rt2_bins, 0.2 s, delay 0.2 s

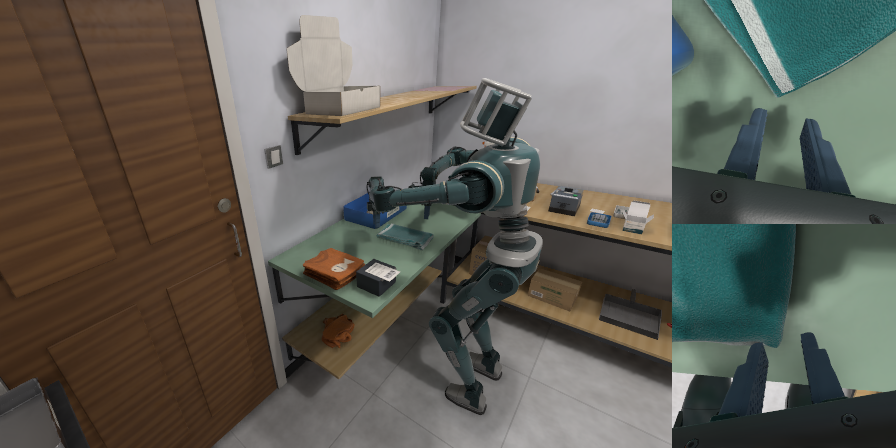R 338 -37 115, 1 0 -100, 33 -94 1, 30. L 526 120 85, 0 2 -100, -76 65 1, 30. Base. Camera -310 1343 806, 60 -67 -43, -76 -65 -7

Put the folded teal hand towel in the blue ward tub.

0 128 130 123 128 128 111 101 120 98 129 127 128 82 104 128 128 128
